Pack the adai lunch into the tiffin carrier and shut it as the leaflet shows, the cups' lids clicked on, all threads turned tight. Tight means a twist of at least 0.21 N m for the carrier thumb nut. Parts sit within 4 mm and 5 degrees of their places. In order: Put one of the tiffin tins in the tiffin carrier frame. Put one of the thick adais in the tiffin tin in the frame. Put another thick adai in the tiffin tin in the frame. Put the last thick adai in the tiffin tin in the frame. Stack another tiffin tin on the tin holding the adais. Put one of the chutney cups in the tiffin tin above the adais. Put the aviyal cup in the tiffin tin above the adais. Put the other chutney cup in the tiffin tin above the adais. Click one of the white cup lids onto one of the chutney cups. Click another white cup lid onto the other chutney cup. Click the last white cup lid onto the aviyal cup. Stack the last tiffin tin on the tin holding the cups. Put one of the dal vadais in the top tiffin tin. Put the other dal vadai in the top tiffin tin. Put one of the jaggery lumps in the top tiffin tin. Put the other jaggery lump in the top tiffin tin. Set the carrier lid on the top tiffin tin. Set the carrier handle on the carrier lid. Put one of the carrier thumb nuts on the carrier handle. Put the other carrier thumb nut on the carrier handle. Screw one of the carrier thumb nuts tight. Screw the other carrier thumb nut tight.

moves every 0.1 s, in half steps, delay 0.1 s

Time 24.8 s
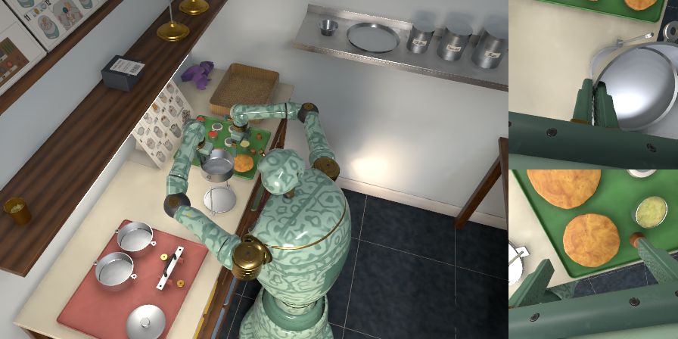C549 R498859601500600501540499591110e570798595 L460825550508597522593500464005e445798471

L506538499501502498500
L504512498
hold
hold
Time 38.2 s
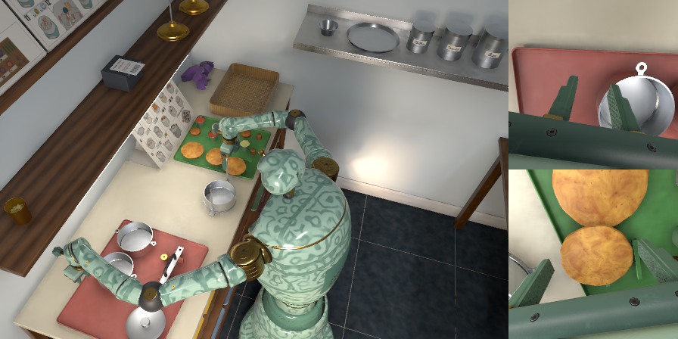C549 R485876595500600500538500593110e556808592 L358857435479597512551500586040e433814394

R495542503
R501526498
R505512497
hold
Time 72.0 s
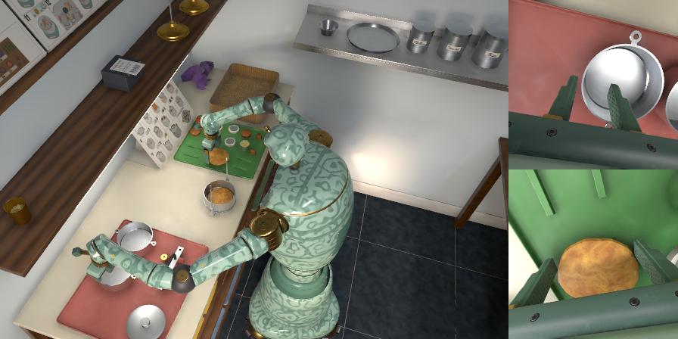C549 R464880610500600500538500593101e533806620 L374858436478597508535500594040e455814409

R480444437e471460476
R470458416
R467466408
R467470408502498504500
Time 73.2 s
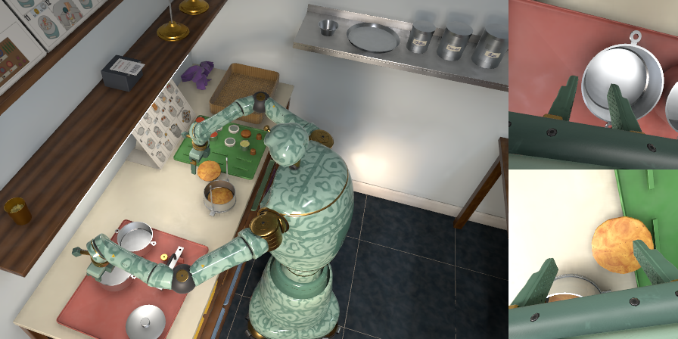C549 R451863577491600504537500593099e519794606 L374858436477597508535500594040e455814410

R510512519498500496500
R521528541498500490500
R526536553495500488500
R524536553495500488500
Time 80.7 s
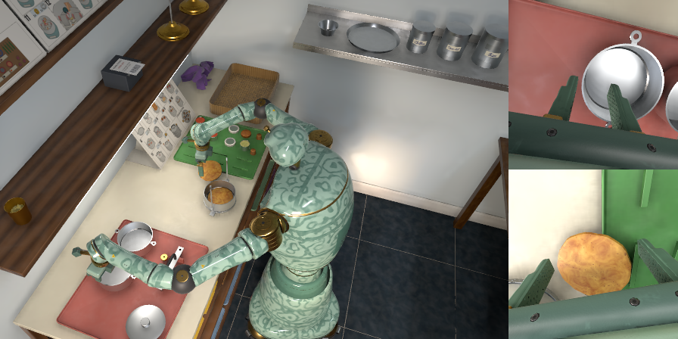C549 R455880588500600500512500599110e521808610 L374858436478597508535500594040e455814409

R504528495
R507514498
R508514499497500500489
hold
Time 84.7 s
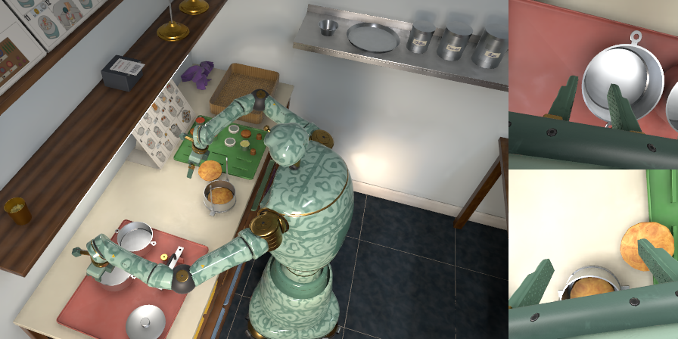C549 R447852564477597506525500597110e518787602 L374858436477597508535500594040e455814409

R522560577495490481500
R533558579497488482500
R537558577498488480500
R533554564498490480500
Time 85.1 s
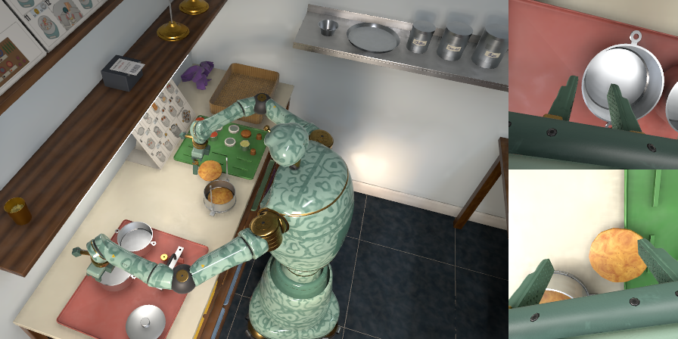C549 R451865581491600501517500599110e521798609 L374857436477597508535500594040e455814410

R527550548498494483500
R515530525499496492500
R508510509
hold
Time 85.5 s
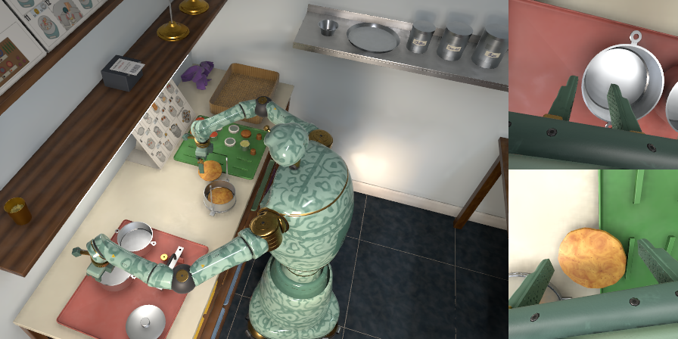C549 R456873589500600500512500599110e523804611 L374858436478597508535500594040e455814410

hold
R497522495
R494542492
R495550491
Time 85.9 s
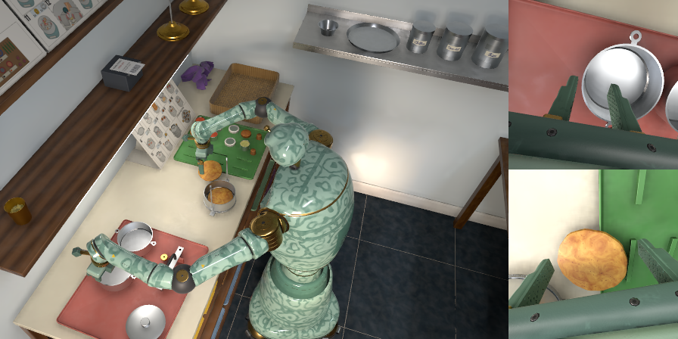C549 R456876589500600500512500599110e523805611 L374857436477597508535500594040e455814410

R498542493
R503528497
R507514498
R508514499498500499489
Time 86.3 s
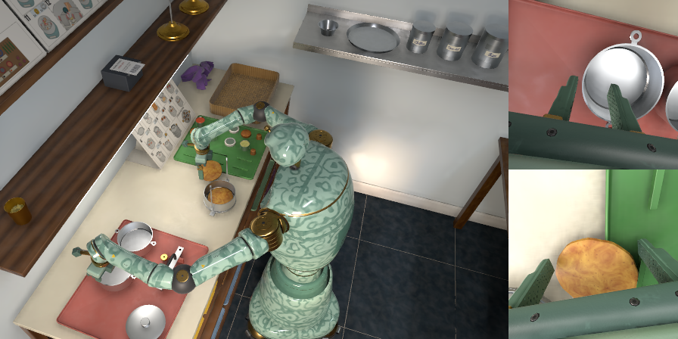C549 R455883588500600501512499599110e521810609 L374857436477597508535500594040e455814410

hold
hold
hold
R505494491493502502500
R502462491495504506500
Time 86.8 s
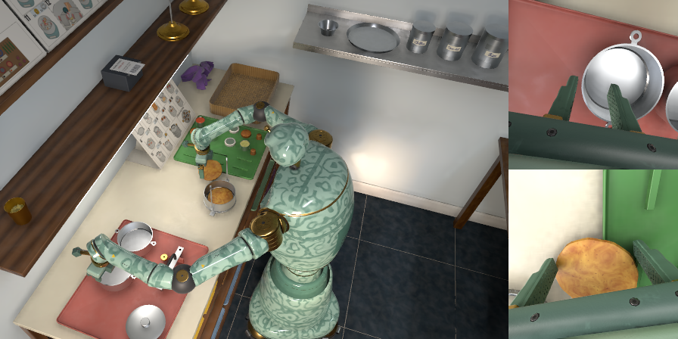C549 R455883589500600503512497599100e521810609 L374858436477597508535500594040e455814410

R493426489498508512500
R481408479500512518500
R465418461502514523500
R450442444504514524500
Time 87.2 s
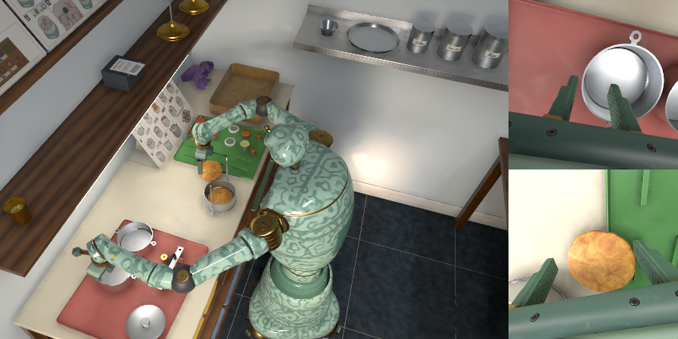C549 R452868585489599503518499598099e523800611 L374857436477597508535500594040e455814410

R445460429505514525500
R447470420507514526500
R469474415507512526500
R500478412507512526500e483464468
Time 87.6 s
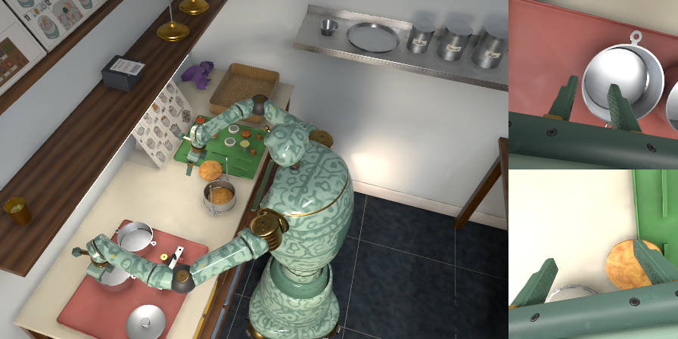C549 R442861572475596508527499596099e517797604 L374858436478597508535500594040e455814410

R535484423507512524500e494458479
R565498440506510518500e502460488
R583510452504508511500e507470498
R591516461
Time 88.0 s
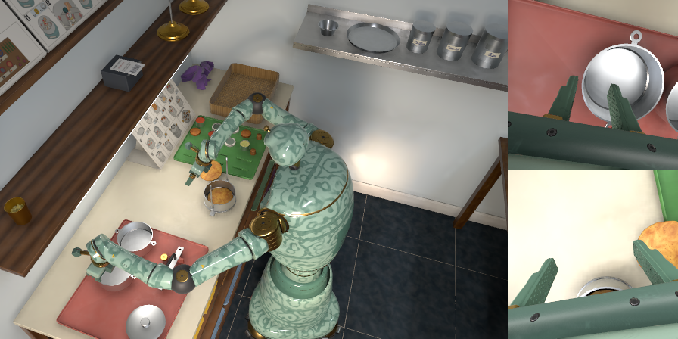C549 R448858556460590516535500594099e515789599 L374858436478597508535500594040e455814410

R589518467
R580518472
R558512480
R528506492
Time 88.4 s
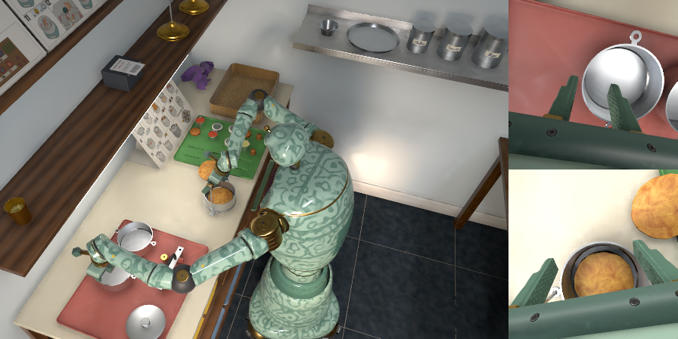C549 R465861548458589517537500593099e516785599 L374857436478597508535500594040e455814410

R508502499
hold
R500498500500500500500
R500478500500500500511
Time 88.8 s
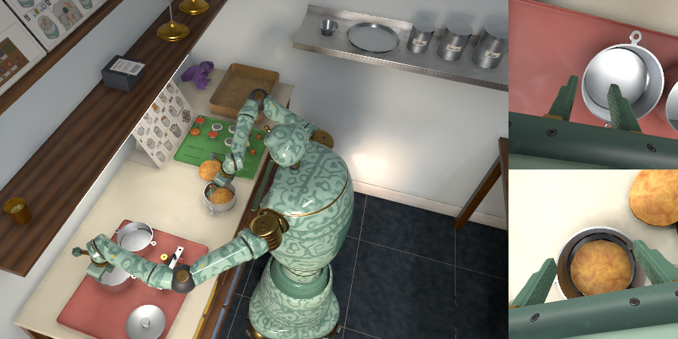C549 R469862547458589517537500593099e516784599 L374858436478597508535500594040e455814410

R500440500
R499408502
R492394504
R470410514500498497500
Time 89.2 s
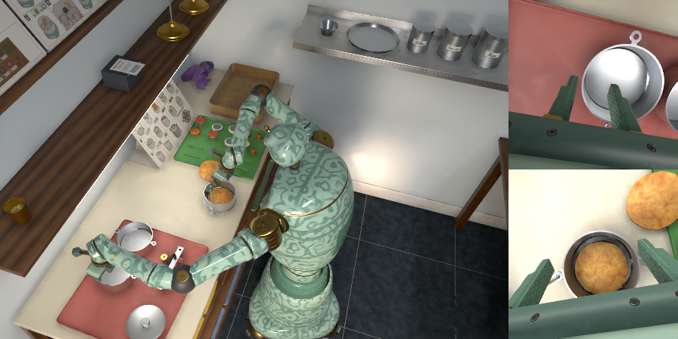C549 R468848547458589516537500593110e522774599 L374857436477597508535500594040e455814410

R440446529498496493500
R421492539496492486500
R419534545494490482500
R430560551494488479500
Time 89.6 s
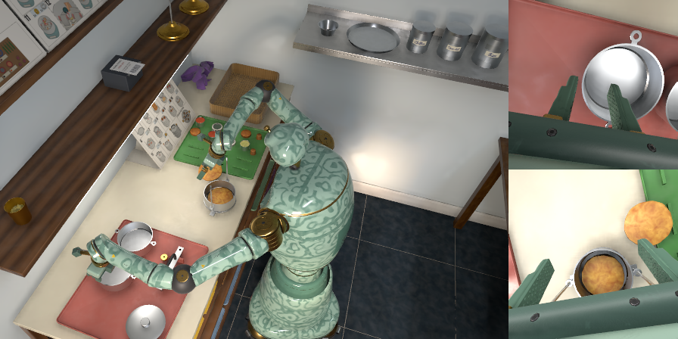C549 R456840553464593513533499594110e520779601 L374858436477597508535500594040e455814409

R448572561494486479500
R470576571492486478500
R495576581494488479500
R520574586495488478500
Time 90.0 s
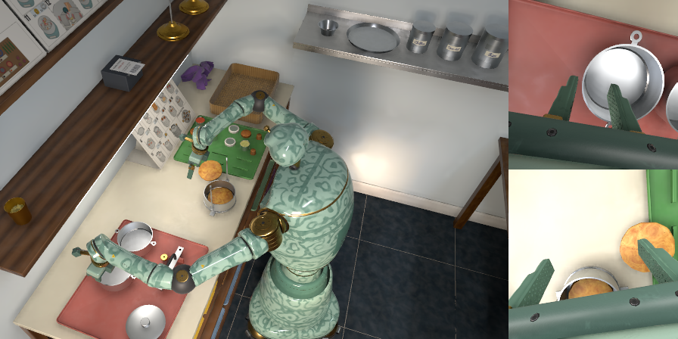C549 R446853565478597506525500597110e517791603 L374858436477597508535500594040e455814409

R536568589495488478500
R541560583497488479500
R540554574498488480500
R531540554499492486500
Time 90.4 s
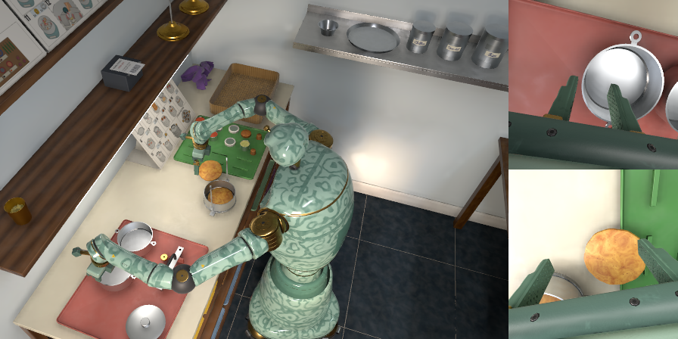C549 R452868583493600501516500599110e522801610 L374857436477597508535500594040e455814410

R514518524
R503502505501500498500
hold
hold
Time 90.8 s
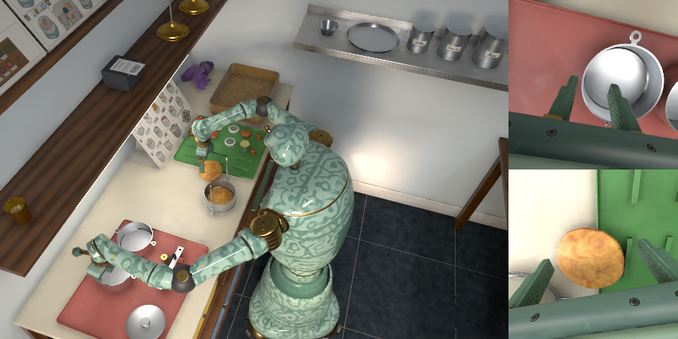C549 R456873590500600500512500599110e523805612 L374857436477597508535500594040e455814409

R502500501502514501500
R503500500505530504500
R504500501506536505500
R506498499505536504500
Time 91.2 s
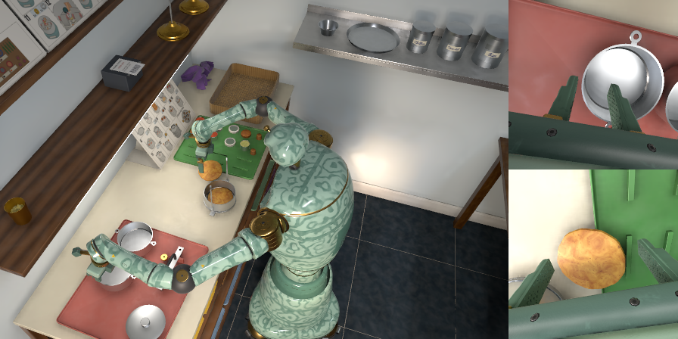C549 R456874590499600502523499597110e524804612 L374858436477597508535500594040e455814410

R504498501506536502500
R504500501506536502500
R506500499506536502500
R506500499506536502500
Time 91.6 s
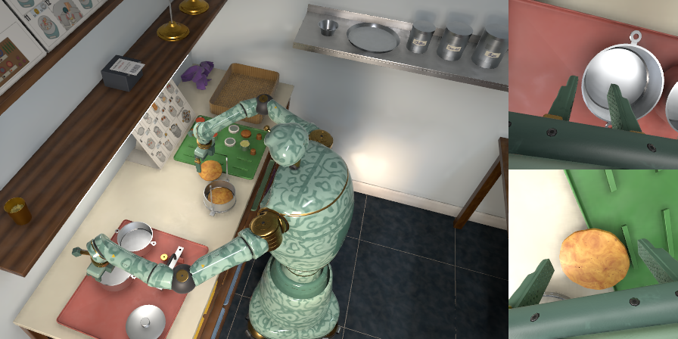C549 R457874590497600507551495586110e524801612 L374858436477597508535500594040e455814410

R507500501507536501500
R506500502506534499500
R506500502506534499500
R507500501506536499500
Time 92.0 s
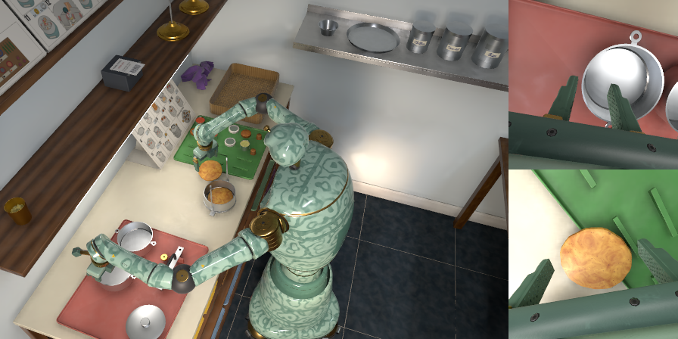C549 R458874590499599511569492572110e523799611 L374858436477597508535500594040e455814410

R507500501507536501500
R507498501507536501500
R506500499506536499500
R507500501505534497500
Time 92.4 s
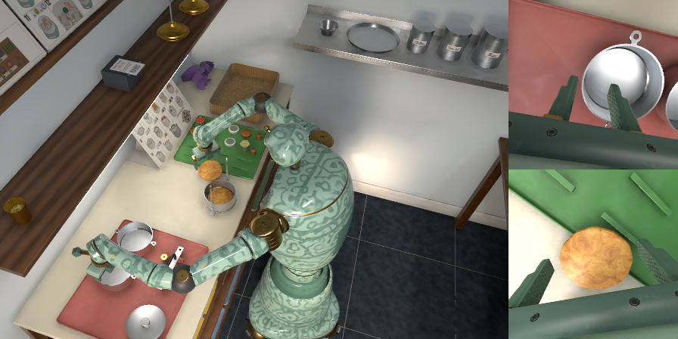C549 R459874591502599516586490551110e521796609 L374858436477597508535500594040e455814410

R504498501504520498500
hold
hold
hold
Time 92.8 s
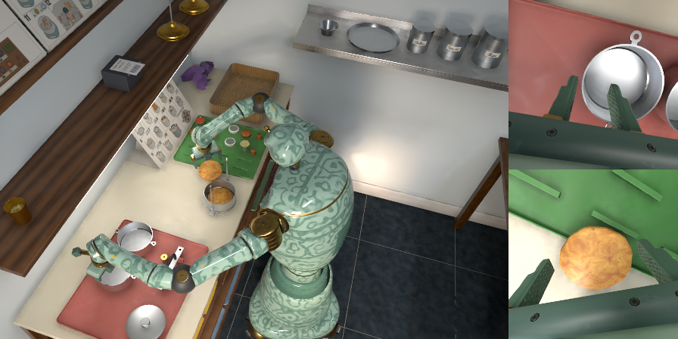C549 R460874591506598518592488536110e519795607 L374857436477597508535500594040e455814410

R499520507
R498538512
R498542512
R502534507
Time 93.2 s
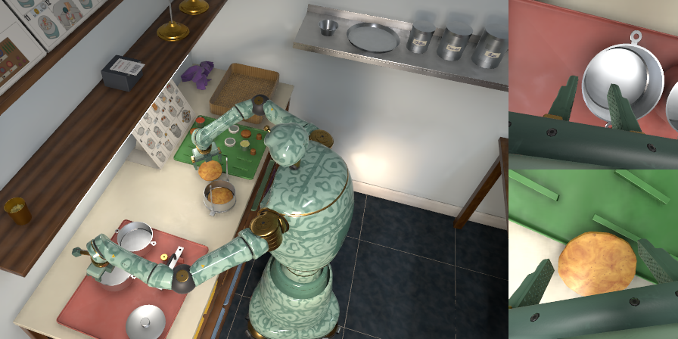C549 R460879592506598518592488536110e519798607 L374858436477597508535500594040e455814410

R504520498
R505508494
hold
hold
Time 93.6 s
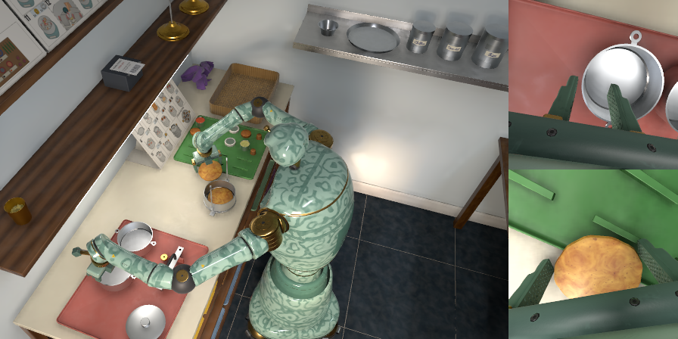C549 R460883592506598518592488536110e519801607 L374857436477597508535500594040e455814410

hold
R501500498500500500497
hold
R501498498500500500489
hold
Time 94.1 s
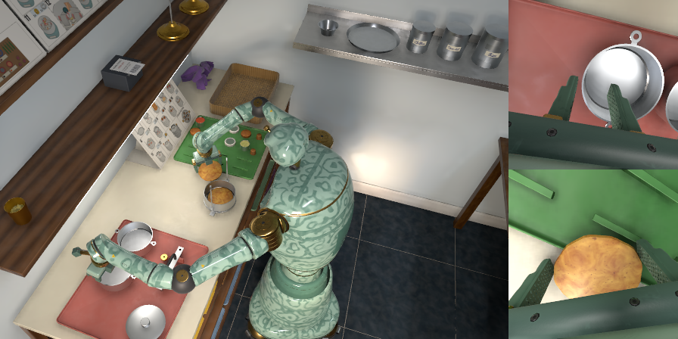C549 R460883592506598518592488536108e519801607 L374857436477597508535500594040e455814410

hold
hold
hold
hold
R502494501
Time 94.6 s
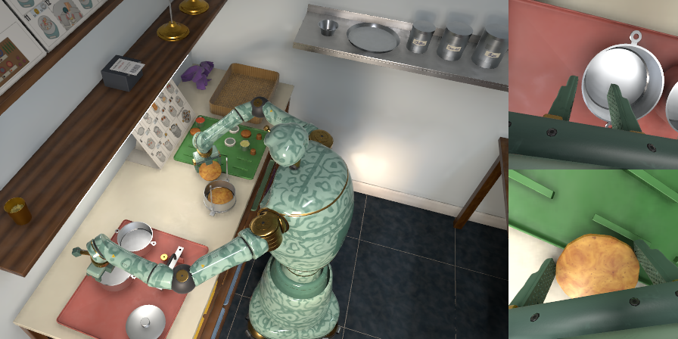C549 R460883592506598518592488536101e519801607 L374858436477597508535500594040e455814410

R502486501
R503474500
R501462498
R497442495502492501500
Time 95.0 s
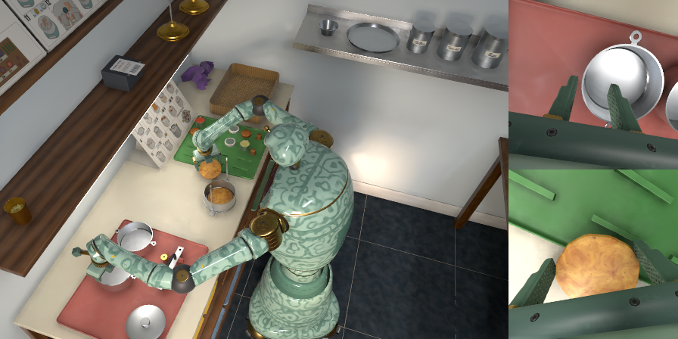C549 R460878592505598518592488536101e520798607 L374857436477597508535500594040e455814410

R490426487505484504500
R478428464506476508500
R466440441508468509500
R455460422510464510500
